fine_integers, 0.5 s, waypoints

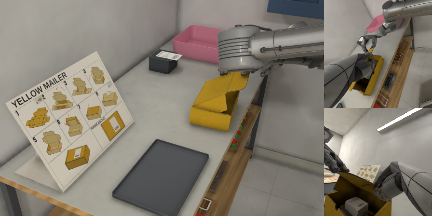R 570 -263 917, 25 79 -56, 71 25 66, 0, tips 17 42 133, 24 57 133, 6 58 133, -11 56 129. L 389 -145 952, -9 7 -99, -78 61 11, 42, tips 30 -105 101, 30 -155 104, 5 -170 105, -19 -157 105. Base. Camera 354 1014 1512, 31 -80 -52, -93 -37 2
56990,-26273,91699,-12044,-23526,-13821,0,1715,4166,13333,2360,5676,13328,599,5837,13342,-1131,5566,12931,38914,-14455,95192,13477,-27772,-1560,4177,3045,-10453,10082,2966,-15505,10425,474,-16996,10483,-1905,-15675,10505,0,0,0

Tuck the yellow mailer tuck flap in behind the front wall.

56891,-26278,91898,-12065,-23501,-13782,83,1115,6715,12183,2261,4678,12917,579,5259,13072,-1133,5630,12929,38914,-14455,92992,13521,-27829,-1357,3827,3066,-10445,10089,2848,-15522,10407,432,-16257,11338,-1907,-15674,10506,-2,27,4
